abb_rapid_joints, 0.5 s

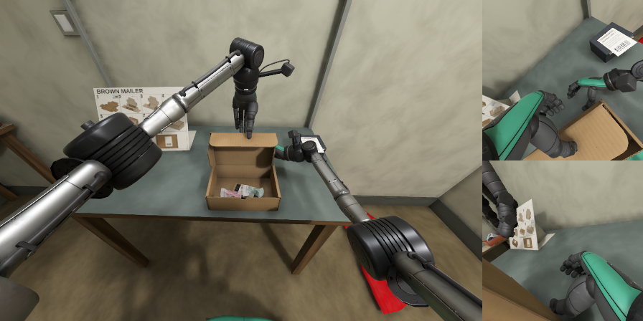R joints 54 9 -21 46 84 -60 -5, 652 -20 862, -25 83 -50, 96 29 0, 57, tips 14 12 125, 21 83 125, 4 84 125, -12 84 121, -28 87 109. L joints 92 2 -59 52 55 -100 41, 605 0 1021, -39 2 -92, -92 0 39, 66, tips 15 -6 125, 22 -87 125, 4 -88 126, -12 -88 122, -27 -88 110. Torso joints 239. Base. Camera 145 4 1299, 75 4 -66, 4 -100 -1
T_ROB_R: MoveAbsJ [54.4,8.9,-21.1,45.6,84.1,-60.3,-5.5], vmax, fine, tool0;
T_ROB_R: g_MoveTo 56.8;
T_ROB_R: Set_thumb [14.5,11.7,124.6];
T_ROB_R: Set_index [20.7,83.1,125.1];
T_ROB_R: Set_middle [3.7,83.7,125.0];
T_ROB_R: Set_ring [-12.5,84.4,121.5];
T_ROB_R: Set_little [-27.8,86.6,109.2];
T_ROB_L: MoveAbsJ [91.5,2.4,-59.0,52.1,54.9,-100.0,40.7], vmax, fine, tool0;
T_ROB_L: g_MoveTo 66.1;
T_ROB_L: Set_thumb [15.1,-6.0,124.7];
T_ROB_L: Set_index [21.6,-86.8,125.4];
T_ROB_L: Set_middle [4.0,-87.5,125.6];
T_ROB_L: Set_ring [-12.4,-87.7,121.9];
T_ROB_L: Set_little [-27.0,-88.1,109.5];
Set_torso [239.3];
Set_base [0.0,0.0,0.0];

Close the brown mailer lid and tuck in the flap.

T_ROB_R: MoveAbsJ [54.1,8.9,-21.2,46.1,83.8,-59.9,-4.9], vmax, fine, tool0;
T_ROB_R: g_MoveTo 61.4;
T_ROB_R: Set_thumb [15.1,7.0,123.7];
T_ROB_R: Set_index [20.9,82.8,125.2];
T_ROB_R: Set_ring [-12.4,84.9,121.8];
T_ROB_L: MoveAbsJ [90.4,3.8,-59.2,55.5,54.3,-99.8,42.3], vmax, fine, tool0;
T_ROB_L: g_MoveTo 47.9;
T_ROB_L: Set_thumb [15.6,-12.1,124.2];
T_ROB_L: Set_index [20.5,-81.7,125.4];
T_ROB_L: Set_middle [3.9,-82.5,125.6];
T_ROB_L: Set_ring [-12.4,-83.6,122.0];
T_ROB_L: Set_little [-27.0,-86.1,109.5];
Set_base [-0.1,0.0,0.0];
